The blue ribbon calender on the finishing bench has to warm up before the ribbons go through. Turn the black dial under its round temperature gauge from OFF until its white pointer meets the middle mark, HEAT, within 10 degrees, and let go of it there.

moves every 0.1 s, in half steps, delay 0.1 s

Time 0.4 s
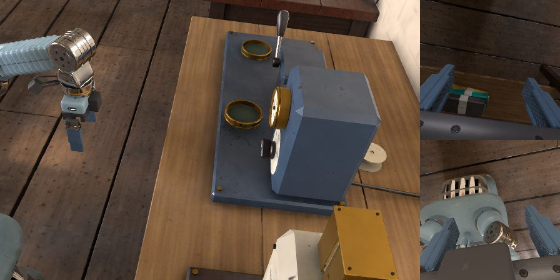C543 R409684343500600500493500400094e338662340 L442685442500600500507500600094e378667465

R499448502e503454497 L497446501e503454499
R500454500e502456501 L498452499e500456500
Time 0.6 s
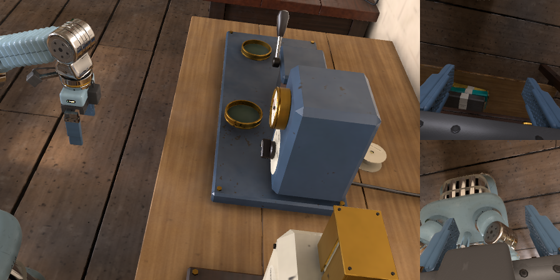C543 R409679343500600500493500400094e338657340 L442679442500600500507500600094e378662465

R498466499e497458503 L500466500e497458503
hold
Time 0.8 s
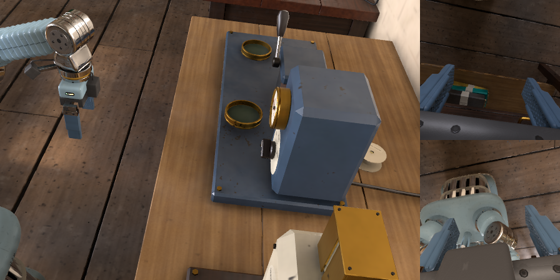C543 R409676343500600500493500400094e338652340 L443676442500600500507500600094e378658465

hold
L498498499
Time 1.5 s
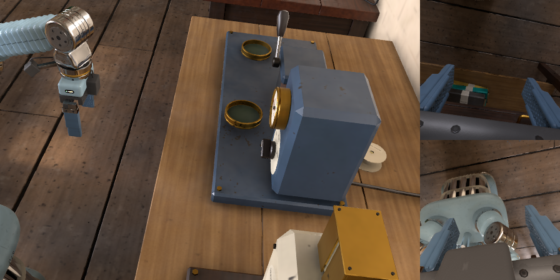C543 R409675343500600500493500400094e338652340 L444675442503600501509499600086e377656465

L537486490514518473462
L544484490517522470500
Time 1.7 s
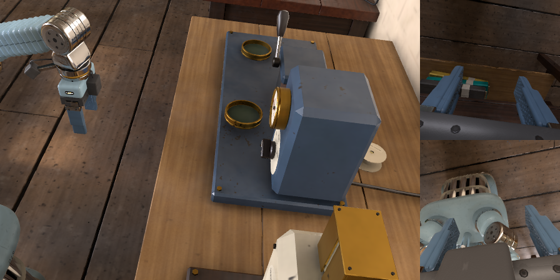C543 R409675343500600500493500400094e338652340 L447675441511599505514494599057e376656465

L546482490517522470500
L546480488519522470500
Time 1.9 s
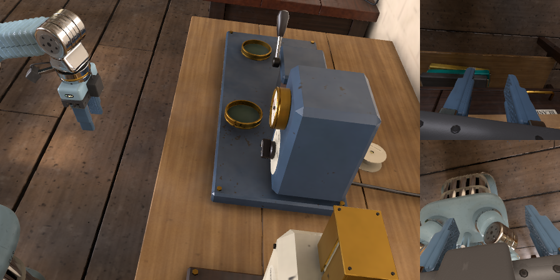C543 R409675343500600500493500400094e338652340 L452673440522597509520486597040e376656464

L547478486520522471500
L548478485522522472500
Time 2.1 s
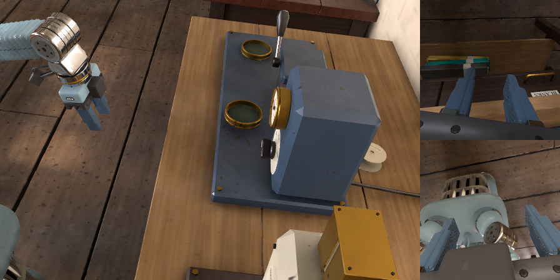C543 R409675343500600500493500400094e338652340 L456672439532594513526478594040e376656463

L549478485522520474500
L549476487522520474500
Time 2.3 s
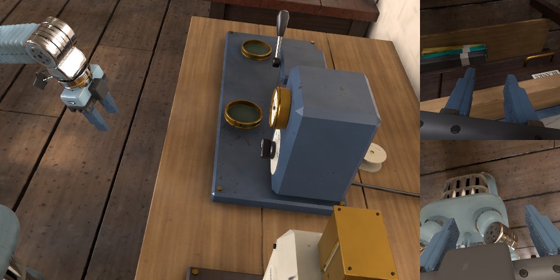C543 R409675343500600500493500400094e338652340 L461670437542589517530468590040e376656462

L549476485522520474500
L548474485524522474500
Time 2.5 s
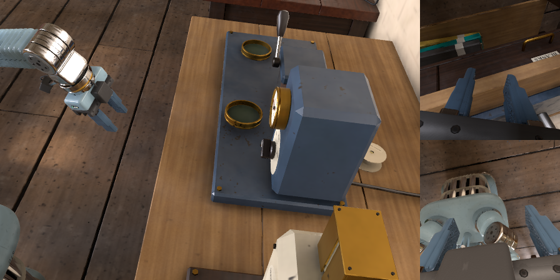C543 R409675343500600500493500400094e338652340 L467668436551583521533459585040e377656461

L550474483524522474500
L550474483526520475500
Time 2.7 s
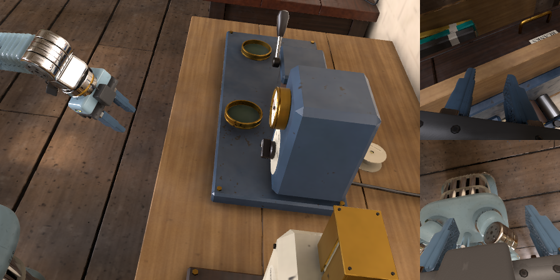C543 R409675343500600500493500400094e338652340 L470666435558579522535452580040e377656461

L551474481526520475500
L553474482526520475500
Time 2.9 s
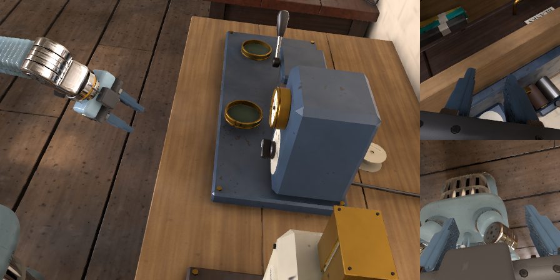C543 R409675343500600500493500400094e338652340 L477663432568569525536440571040e378656459

L550474483526520475500
L551476481527520476500
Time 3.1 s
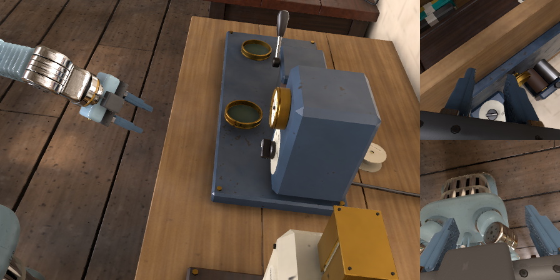C543 R409675343500600500493500400094e338652340 L483661430575561525535431563040e379656458

L551476481527520477500
L551476481527522477500
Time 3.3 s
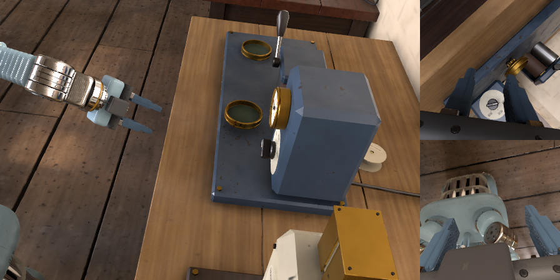C543 R409675343500600500493500400094e338652340 L488658428582552525533422554040e380656457

L551476481527522477500
L549476481527520477500
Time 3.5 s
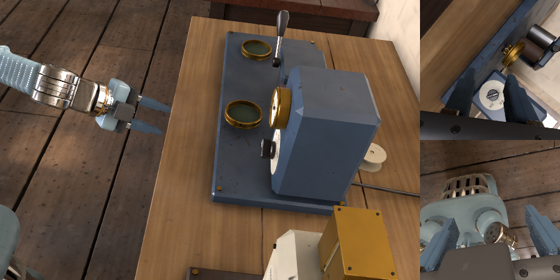C543 R409675343500600500493500400094e338652340 L493656426587543523530415544040e381657457

L550478479527520477500
L548480478527522477500
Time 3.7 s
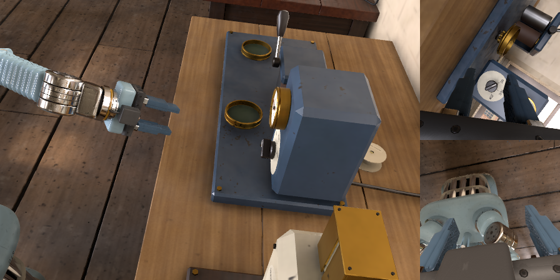C543 R409675343500600500493500400094e338652340 L498654424592534521526409533040e383657456

L547482480526522479500
L549486481526522479500
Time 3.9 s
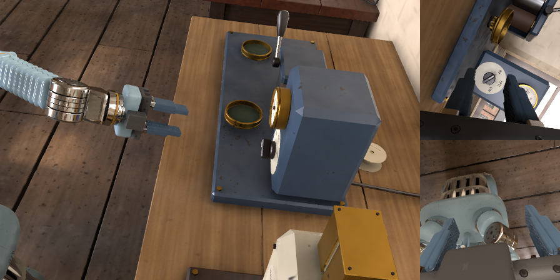C543 R409675343500600500493500400094e338652340 L503653422595525516521405523040e384658456

L550488479526524479500
L548490476528524480500
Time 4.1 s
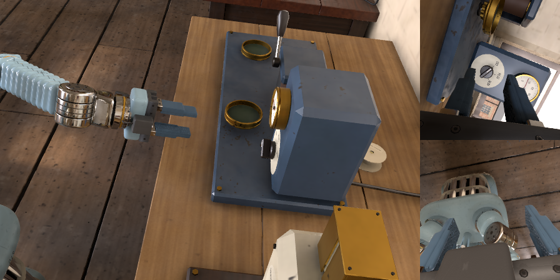C543 R409675343500600500493500400094e338652340 L509652419598517511516402513040e386658456

L548494478527524482500
L551502480529524483500
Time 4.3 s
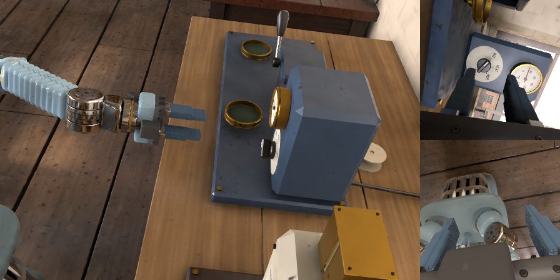C543 R409675343500600500493500400094e338652340 L514651417599510504510401502040e389660455

L550504483527522484500
L541506486521518488500
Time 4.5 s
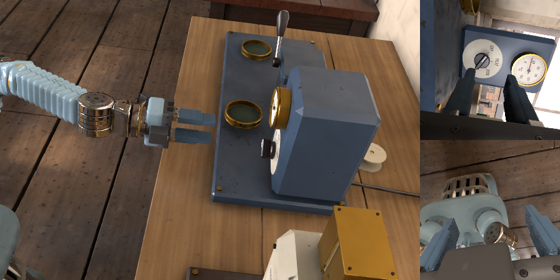C543 R409675343500600500493500400094e338652340 L519652415600504497504400491040e392661455

L526504492513512492500
L511500498
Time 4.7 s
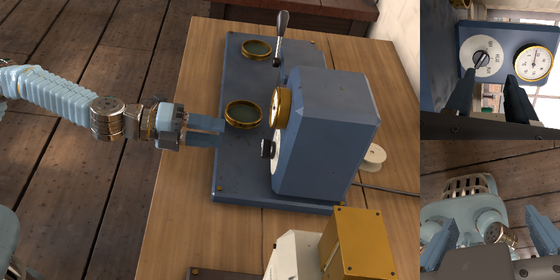C543 R409675343500600500493500400094e338652340 L523653413600501491500401485040e394662454

hold
L498496499501500498500
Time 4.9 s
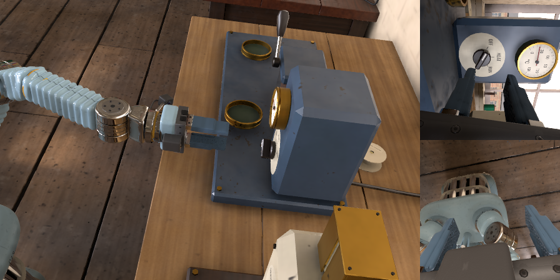C543 R409675343500600500493500400094e338652340 L524653413599500490498401483040e394662454

hold
L497496501500500500500
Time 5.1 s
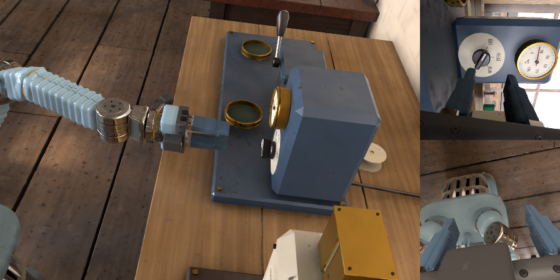C543 R409675343500600500493500400094e338652340 L524653413599500490498402483040e394662454

hold
hold
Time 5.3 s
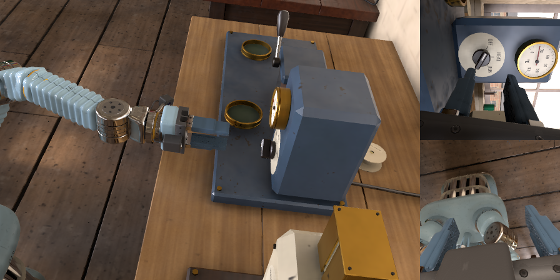C543 R409675343500600500493500400094e338652340 L524653413599500490498402483040e394662454

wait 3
L496494501
hold
